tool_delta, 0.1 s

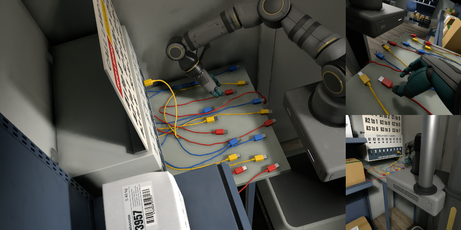R -3 996 713, 45 86 24, 28 12 -95, 14, tips 13 21 104, 13 58 105, 5 37 62. Base. Camera 1883, -14 84 53, 99 17 0

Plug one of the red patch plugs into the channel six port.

R499501511499500501500t500500501i500500500m500500499 B500500500
